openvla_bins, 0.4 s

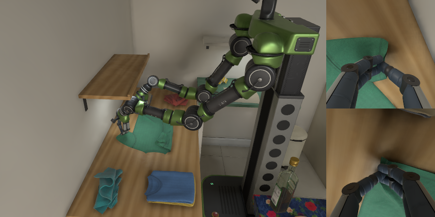R -155 13 1667, -11 85 51, 94 -8 34, 0, tips 0 1 143, 12 3 146, -12 4 145. L -245 141 1445, -10 85 51, -71 -43 56, 0, tips 0 2 145, 12 -4 146, -12 -5 147. Base. Camera 891, -1 -86 -51

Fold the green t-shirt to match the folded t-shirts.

128 127 127 129 127 130 1 128 128 128 128 128 128 128 128 128 129 125 127 128 126 131 0 128 128 128 128 128 128 128 128 128 128 128 128
